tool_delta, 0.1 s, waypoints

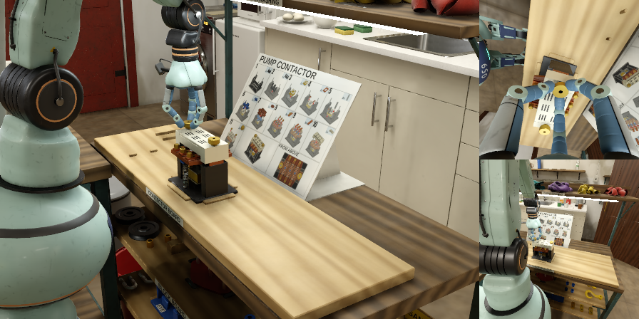R -122 418 1276, 1 100 0, 95 -1 32, 20, tips 0 -17 146, 17 10 146, -14 9 146. Base. Camera 589, 0 37 93, 100 0 0

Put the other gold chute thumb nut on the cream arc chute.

R502499500500501579486t501512494i480489489m517492491 B500500500
